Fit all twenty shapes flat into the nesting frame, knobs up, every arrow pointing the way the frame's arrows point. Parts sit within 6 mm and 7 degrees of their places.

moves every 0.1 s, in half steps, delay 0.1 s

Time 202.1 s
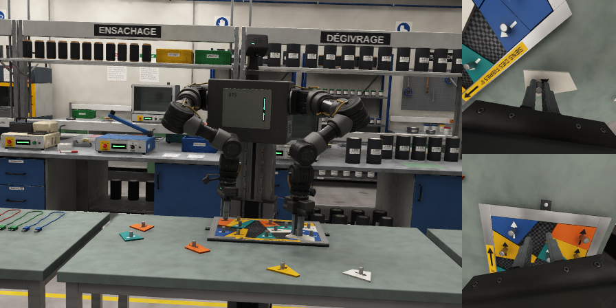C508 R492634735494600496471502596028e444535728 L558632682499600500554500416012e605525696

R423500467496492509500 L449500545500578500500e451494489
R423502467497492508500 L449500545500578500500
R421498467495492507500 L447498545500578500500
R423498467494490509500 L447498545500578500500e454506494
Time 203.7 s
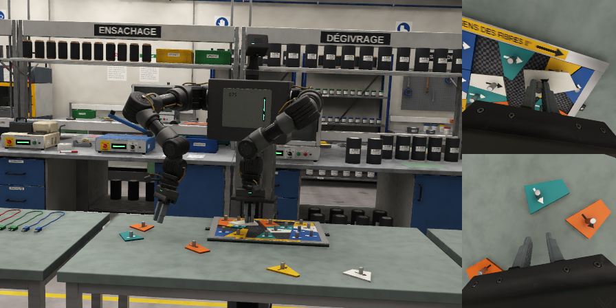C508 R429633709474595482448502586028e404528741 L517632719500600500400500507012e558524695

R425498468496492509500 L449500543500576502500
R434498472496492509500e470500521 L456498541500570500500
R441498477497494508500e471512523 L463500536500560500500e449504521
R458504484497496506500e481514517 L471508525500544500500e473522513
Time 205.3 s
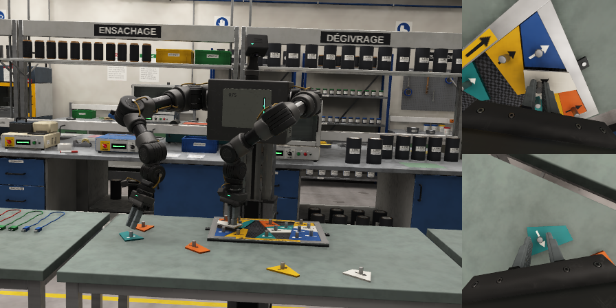C508 R407637700467591477442500581028e396532748 L502639732499600500433500574012e540531702

R500528500 L501516496500498498500e512530500
R500524498 L500516498e510530502
R502522498 L502514500
R502518500 L502510502
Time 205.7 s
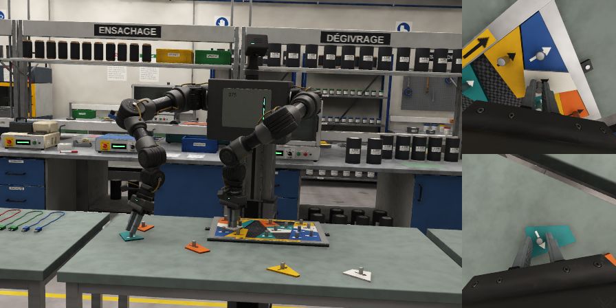C508 R407642700467591477442500581028e397535747 L502642731500600500432500574012e542536703

hold
R500504500
hold
hold
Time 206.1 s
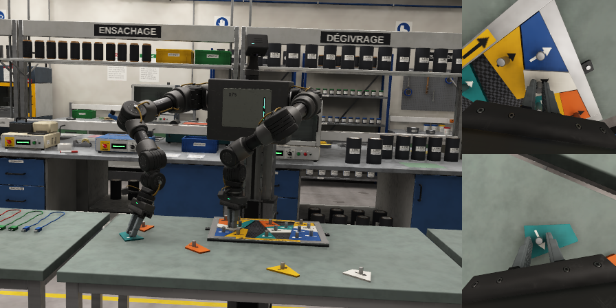C508 R407644700467591476442500581028e398537747 L502642731499600499432500574012e542537702

hold
L502498502
L502488502
L500484500
L500486502
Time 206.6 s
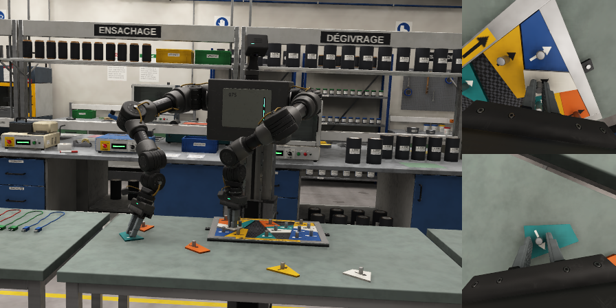C508 R407644700467591476442500581028e398537747 L502641731500600500432500574012e542536702

L500492502
hold
L500498500
hold
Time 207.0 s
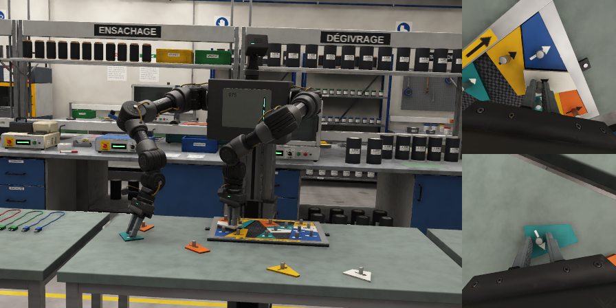C508 R407644700467591476442500581028e398537747 L502639732500600500432500574012e542535702

hold
L500504500
L500510500500502500500
L500514500
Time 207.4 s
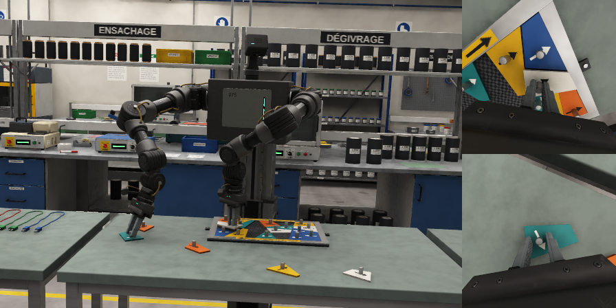C508 R407644700467591476442500581028e398537747 L502640731500600500432500574012e542535702

L500514500
L502512500
L502510500
hold
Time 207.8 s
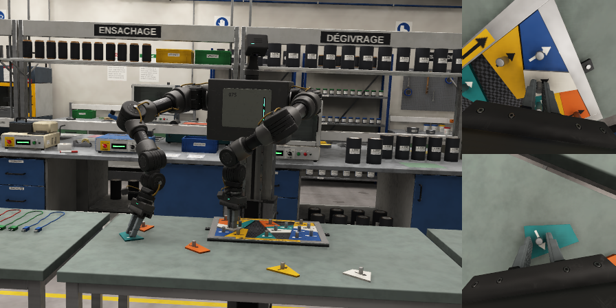C508 R407644700467591476442500581028e398537747 L502643731500600500433500574012e542537703

L498502500
hold
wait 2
R500500500500500500472 L500500500500500500515
hold
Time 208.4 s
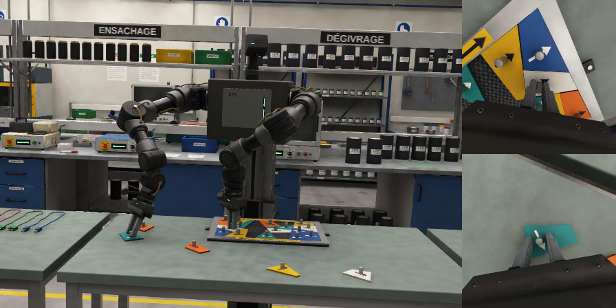C508 R407644700467591476442500581028e398537747 L502643731500600500433500574012e542538703

hold
hold
hold
hold
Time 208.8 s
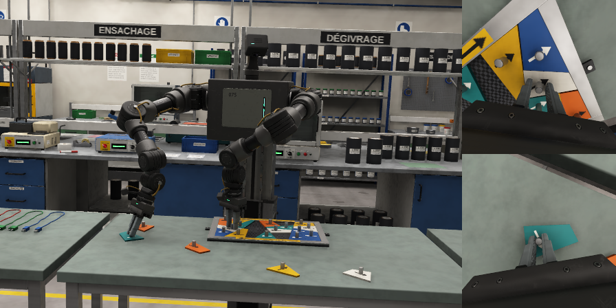C508 R407644700467591476442500581012e398537747 L502643731501600500433500574027e542538703

R500482500 L502482500
R500452500 L502452502
R510432502500494500500 L503442492498498502500
R529436505500486500500 L510458477497496504500
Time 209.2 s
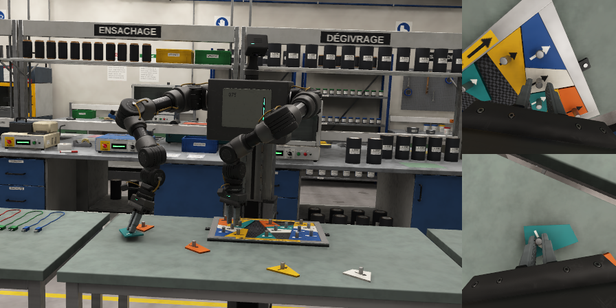C508 R407638700467591476442500581012e397535748 L502637731500600500433500574027e542535702

R557458511500470500500 L521482453495496503500
R587482514500454500500 L532494425493494505500
R614496519500440500500e519492483 L541498400491492506500
R632500522500430500500e529496477 L547500387488492508500
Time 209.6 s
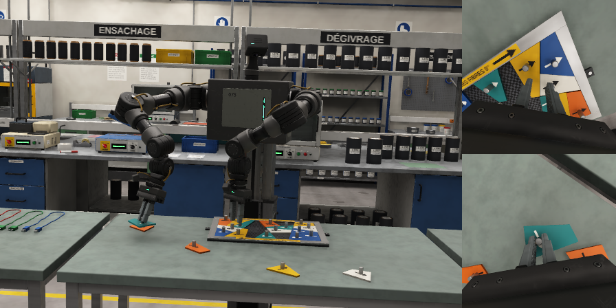C508 R420631702474591469424500564012e396528747 L506633720497600496430501572027e549529698

R642500524500424500500e535500474 L551498381488492508500
R645500529502424500500e540508473 L551498381488492510500
R645500529502422498500e546508474 L549498379488490510500
R646500527500422498500e548506472 L549500379488492510500
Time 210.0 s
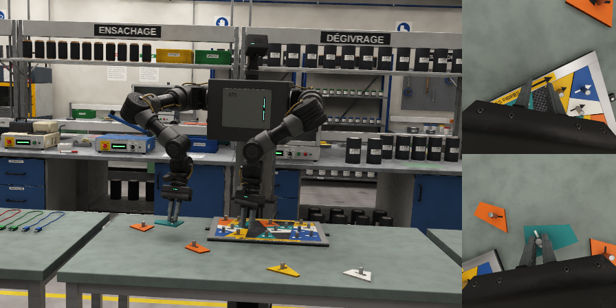C508 R449631707492591460402499518012e403529742 L516633696492599488426502567027e567526694

R644500527500422498500 L549498377488492510500e578512498
R645498529500422500500 L549498377488490510500
R647498529500422500500 L551500379488490510500
R645498529500422498500 L549498381488492510500
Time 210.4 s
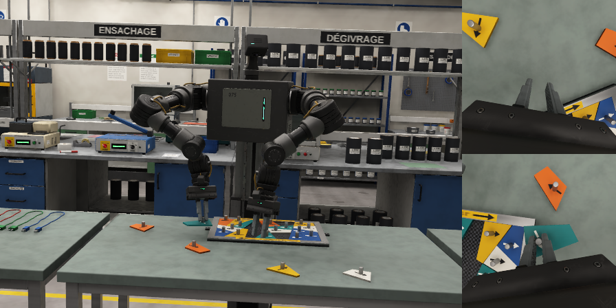C508 R478631713514592462407499463012e414530736 L526633671486597480422502562027e582527693

R643500529500422498500e582508475 L549498381488492510500
R641500528500422498500e590502474 L549498381488492510500
R633500527500428500500e592498476 L545498386488492510500
R618498524500436500500e586498483 L543498400490492508500
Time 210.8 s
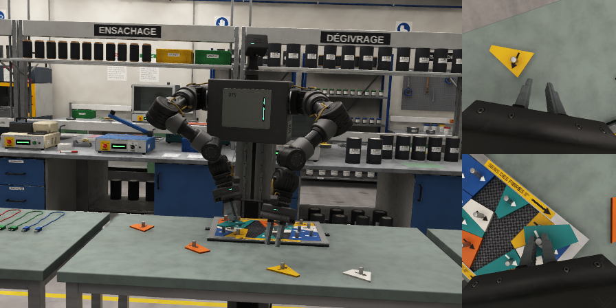C508 R507631718532592476440500420012e431531730 L535633647481594471418501558027e590529694

R592504519500450500500e573500489 L533502421493494507500
R565514514500464498500 L520508445495496505500
R535524509500480498500 L510514469495498503500
R514528503 L502516488
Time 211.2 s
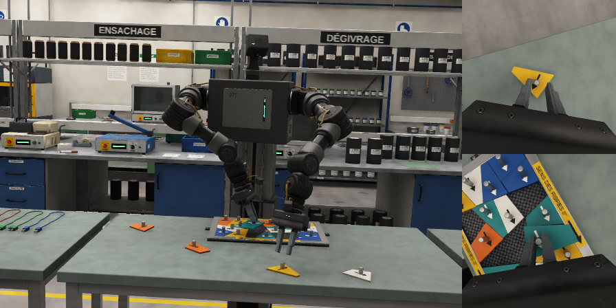C508 R525633721538592487468500405012e446532727 L542634632478592467416500555027e589533694

R502526500 L498514498
R500518502e495524505 L498510502
R498510500e493520505 L500506502
R498504500
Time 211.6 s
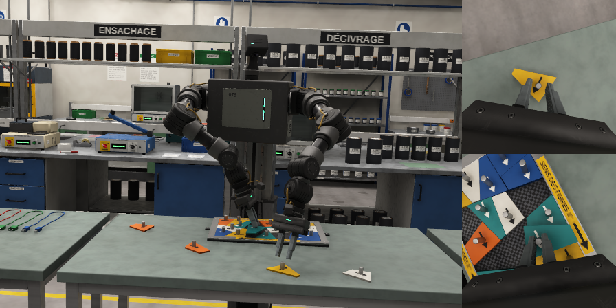C508 R525638722539591488470501405012e448537728 L542636631478591466416500554027e588536695

hold
hold
R500506510 L500508500
R503512519 L500518500
R503516517 L498524502
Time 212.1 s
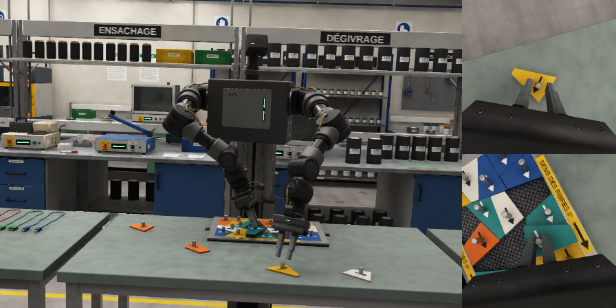C508 R525638722539591488469500405012e447539729 L542637631478591466416500554027e588536695

R501514504 L498522500
R498510491 L500520502
R495506485 L500516500
R495504485 L500514500
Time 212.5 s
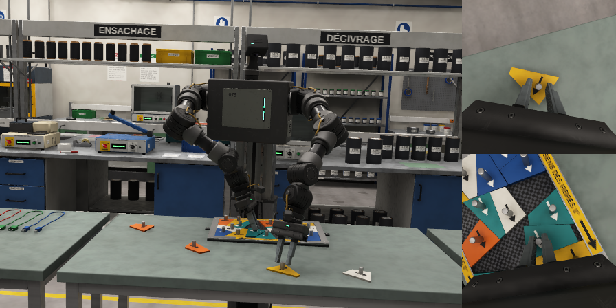C508 R526641723539591488469500405012e448541729 L541642631478591466416500554027e586540695

R498504491 L500512500
R499502496498500500500 L500508500
hold
R500500500
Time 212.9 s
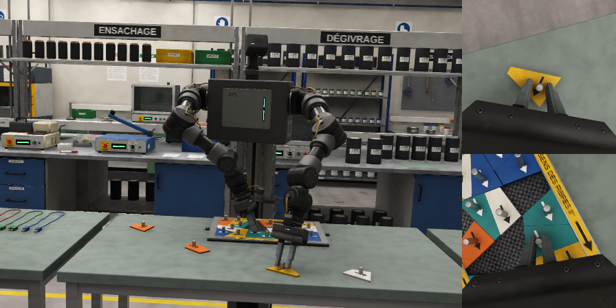C508 R525642721539591488469500405012e447541729 L541644631478591466416500554027e585542696

L500498500
hold
R500500500500500500516 L500498500500500500472
hold
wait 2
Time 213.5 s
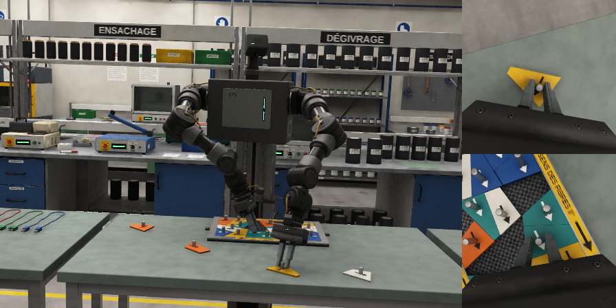C508 R525642721539591488469500405028e447541729 L541644631478591466416500554013e585542696

hold
hold
R500484500 L500482500
R500452500 L500452500
R492440501502504502500 L499432508500494500500
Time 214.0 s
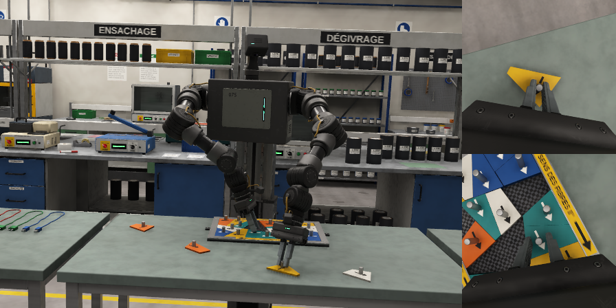C508 R525640721539591487469500405028e447541729 L541642631478591466416500554012e586542696

R477458504504512503500 L497438528502486500500
R452482507507524505500 L494458554502472500500
R425496509511536508500 L492482578500456500500e524476500
R402500510512548510500 L486496599500444500500e504490499
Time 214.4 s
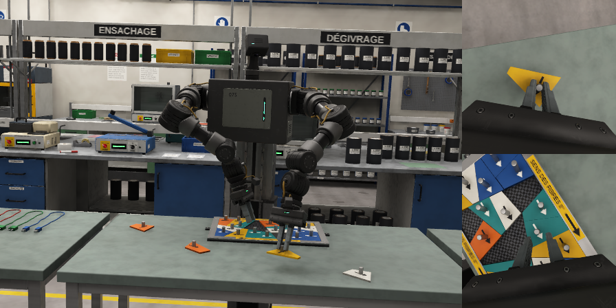C508 R518633722535593486458502409028e443534728 L541631638482591463409499542012e592532694

R388502512512558510500 L485500615500434500500
R380502512512562510500e435486512 L483500625502428498500
R378502512510564512500 L484500631502426498500
R379502514508564512500 L485500627500428498500
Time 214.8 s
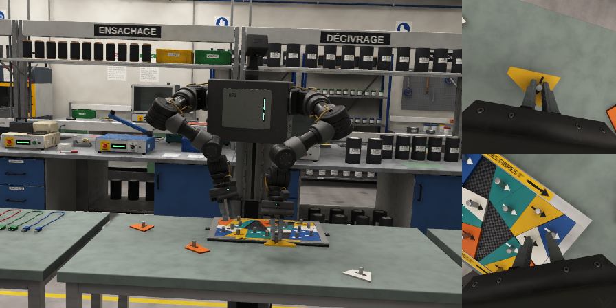C508 R496633724522596483426505433028e430532730 L538631661500591459400499497012e591532694

R381502515504564509500 L485502625500428498500e396516501
R382500513502562509500 L483502625502428498500e371486503
R380500512500562510500 L482500629502426498500e356466510
R378500512498564510500 L484500631500424498500e356464520
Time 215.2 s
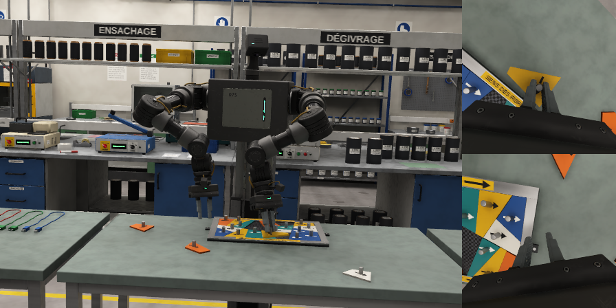C508 R472633727507598480404501471028e417530735 L535631686519592465413499450012e572535694

R377500514495566507500e430508538 L485500634500424498500e366464532
R379500514493566507500e427512545 L487500634502424498500e380468535
R379500514491566506500 L487500634502424498500e400476536
R380498512488564508500e434508549 L485500634502424498500e423496530
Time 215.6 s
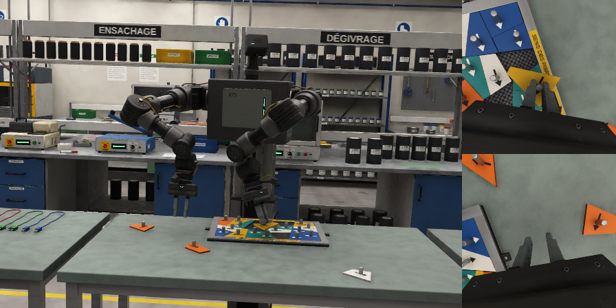C508 R447633730492597476401496517028e403531742 L532631713534592478449498414012e546528699

R378498512484564507500e430516558 L483500635502424498500e453520526
R386498511485560505500e436514559 L485500627504428499500e474534518
R396498511483554505500e448504551 L485500615504436499500e488536512
R419502507485542503500 L489506592502448500500e494534509
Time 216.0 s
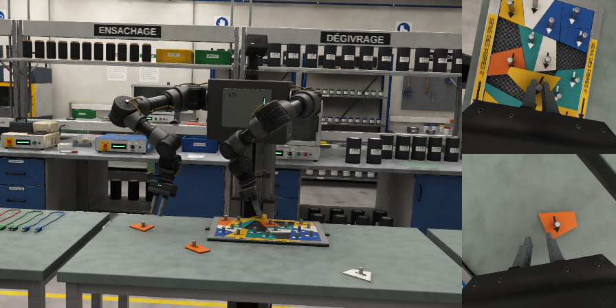C508 R423633733478594473418497557028e389533754 L530631738540592498497499400012e535530705

R444508506489530502500 L492516566502462500500
R467512504494518501500 L495526538500478500500
R486516501 L497530516500490500500
R496516499 L499528506
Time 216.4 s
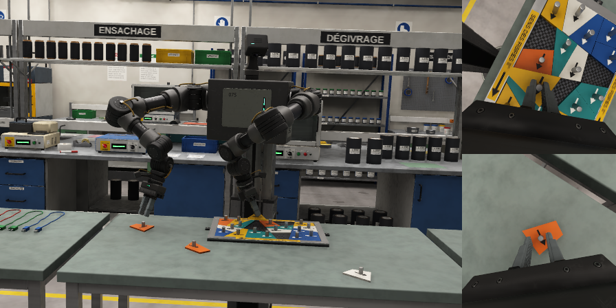C508 R413634734471591472431500572028e383534761 L528635750540592508520500402012e534537707

R500512500 L500520500
R502506500 L502512500
hold
L500500500
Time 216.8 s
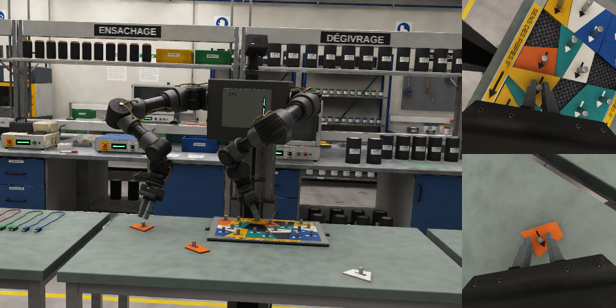C508 R412637734471591472431500572028e383535761 L528638750539592508521500402012e534540708

hold
hold
R500508500 L497504493
R500518500 L496510487
R500524500500500502500 L498516489502500498500
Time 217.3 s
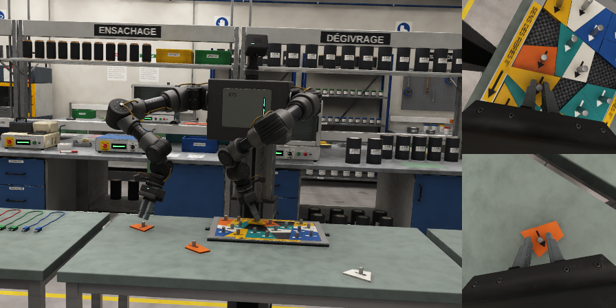C508 R413638734471591472431500572028e383536761 L528639749539592508521500402012e534541708

R500522498 L499516496
R500518498 L501510504500500500500
R502516500 L502506511
R502514502 L504504511
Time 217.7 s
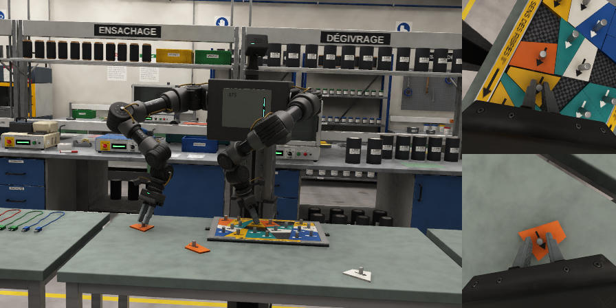C508 R412642734470591472431500572028e384539761 L528641749540591509521500402012e534542708

R500512500 L502504509
hold
hold
hold
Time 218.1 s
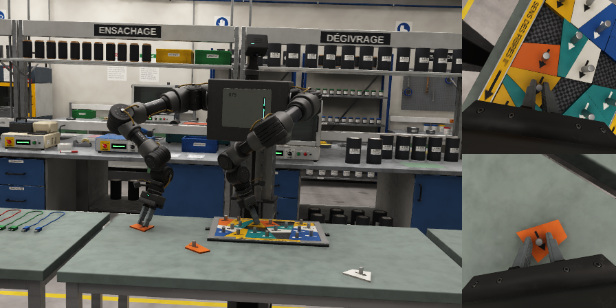C508 R412644734470591471431500572028e384541762 L528642750540591508521500402012e534544709

R502500502500500500472 L500500500500500500516
hold
hold
hold
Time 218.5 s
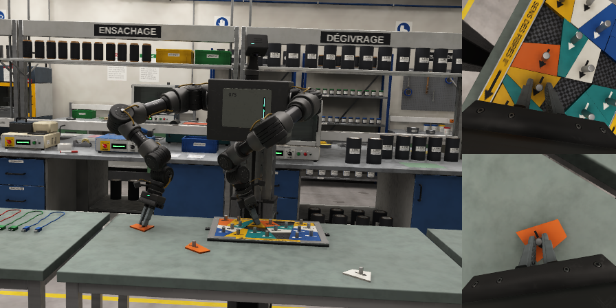C508 R413644734470591471431500572013e384541762 L528642750540591508521500402028e534544709

R500494500 L502494500
R500468500 L502468500
R504440499e494458489 L502442498
R519434497500492500500e506452479 L509448485502506502500
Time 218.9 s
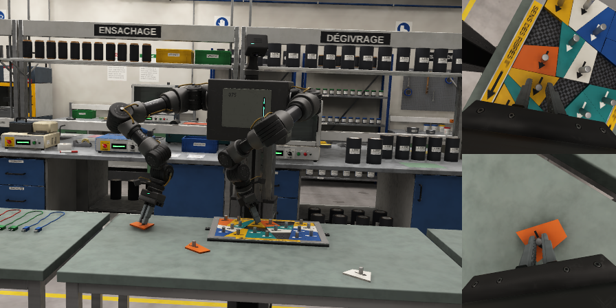C508 R413640734471591471430500572012e384540762 L528638750540591509521500402028e534542708

R538446495502484500500 L523472466503516505500
R569470490502470500500 L540492438504528509500
R596488485500460500500 L555500413504538511500
R621500484500450500500 L567502392504546513500e594460456
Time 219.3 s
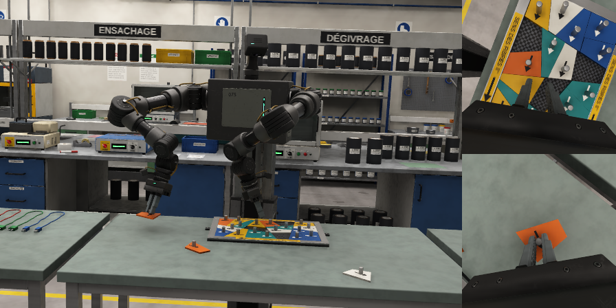C508 R422631733475591468421500561012e386533756 L533633742537593505507503400028e540534703

R632500482500444500500 L573502383505552515500e607454459
R639500485500442500500 L575500380503556515500e625462464
R639498485500442500500 L576500378502556513500e639478473
R637498485500442500500 L575500380500556510500e651496485
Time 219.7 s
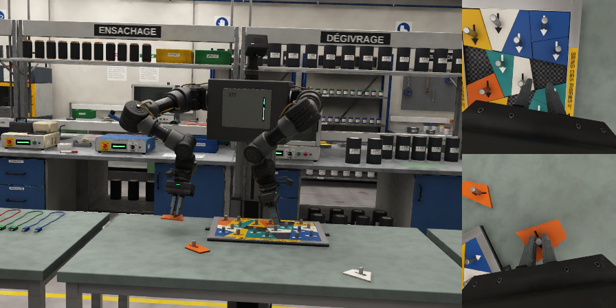C508 R448631729489591461404500527012e401537745 L547633718528596496471505404028e561527695

R637500485500442498500 L576502378498558510500e657500497
R635500484500442498500 L575500380497558508500e653506510
R635500484500442498500e568510474 L573500379495558505500e644514523
R635498484500442500500e570506474 L573500379495556505500e625508525
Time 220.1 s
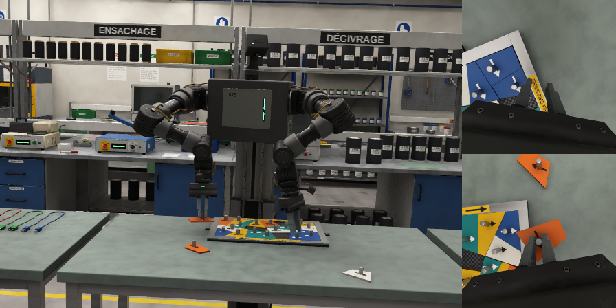C508 R476631725505592460401500486012e417540737 L562633693518597486436501423028e591526694

R635498486498442500500e571508479 L575500380493556503500
R635498486500442498500e570506483 L574500377491558502500e592498531
R633500486500442498500e572502483 L571500381491558502500e577504533
R633500484500442498500 L573500381490556500500
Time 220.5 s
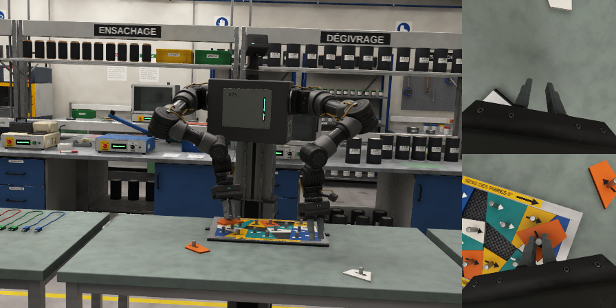C508 R503631722520592466415500448012e432541732 L577633669509597477411497454028e614526699

R633500486500442498500 L569498379488556500500e545506523
R633500486500442500500 L572498377486558497500e531514518
R629500485500444500500 L571498379484556497500
R618498487500450500500 L563498390484550497500e503526505
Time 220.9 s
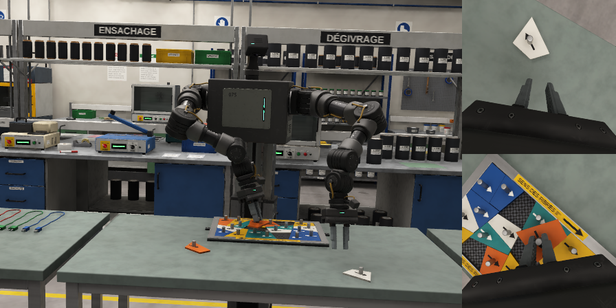C508 R530632719532592477442500418012e449541729 L592633644500595468400496491028e623528704

R599500490500456498500 L552500406487542495500
R573508491498468498500e559512509 L535506431491532496500
R546518494498478498500e536530513 L519510455492522497500
R521528498e516536513 L506516479
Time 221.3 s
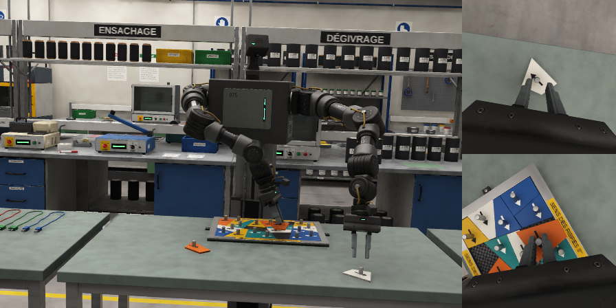C508 R549633717538592487467500406012e466541730 L603634627493592462402499517028e622532703

R504530501 L499516494
R498524502 L496512499
R498514502 L498510502
hold
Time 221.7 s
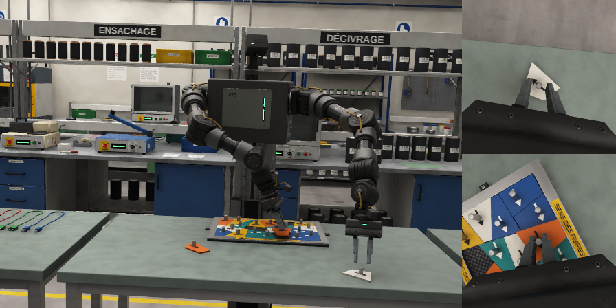C508 R551638717539591487469500405012e468547732 L603637625492592461402500520028e619536703

R500502500
hold
hold
hold
R498504500 L498510502
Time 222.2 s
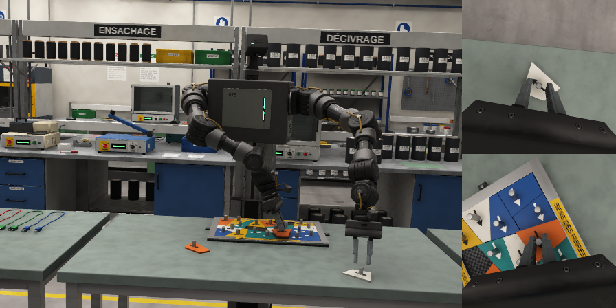C508 R551639716539591487469500405012e469547732 L603637625492592461402500520028e619536703

R496508499500498500500 L498522502498500502500
R496512499 L498528502
R498514500e497518506 L498526500
R502512502e499524508 L498520500
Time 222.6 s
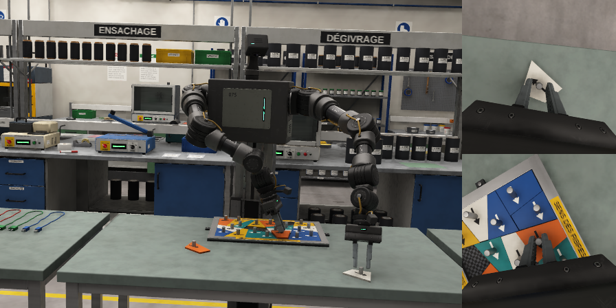C508 R550640716539591488470500405012e468548732 L603641625491591460402500520028e618539703

R502508502e497522508 L498518502
R500504502 L500508500
hold
R500500500
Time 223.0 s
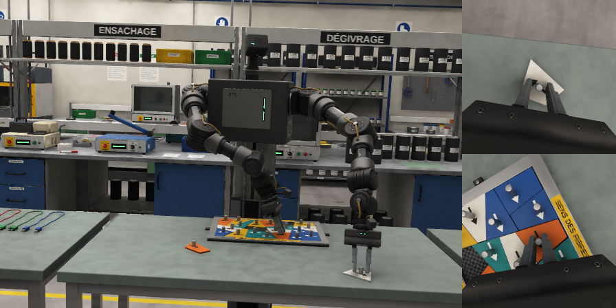C508 R551642717539591488470500405012e468552733 L603644625491591460402500520028e616542703

hold
hold
R500500500500500500516 L500500500500500500472
hold
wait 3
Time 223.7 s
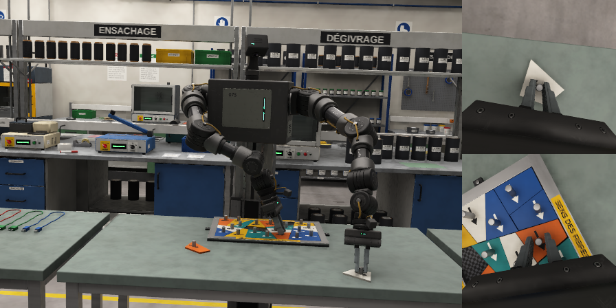C508 R551642716539591488470500405028e468552733 L603644625491591460402500520013e616542703

hold
R500482500 L500482500
R500452500 L500452500
R492442497502506500500 L496432509500506500500
